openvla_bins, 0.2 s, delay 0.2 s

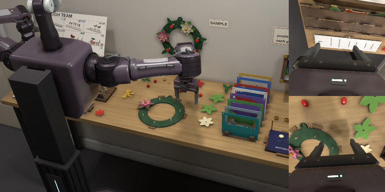R 210 18 1903, 11 79 60, 90 18 -40, 87. L -580 -189 2067, 11 79 60, 91 16 -38, 110. Base. Camera 1242, -11 -79 -60

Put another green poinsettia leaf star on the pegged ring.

155 135 127 132 155 148 203 128 128 128 128 128 128 255 128 128 128
